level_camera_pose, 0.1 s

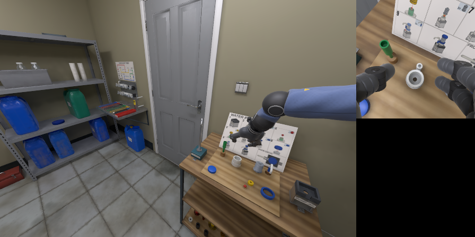R 386 430 590, 14 81 57, 97 0 -24, 62, tips 0 -43 177, 15 41 178, -15 41 178. Base. Camera 640, 0 42 91, 100 0 0
R596607398514581557597500476062t500500500i500500500m500500500 B500500500

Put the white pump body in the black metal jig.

R597614398514581557597500476061
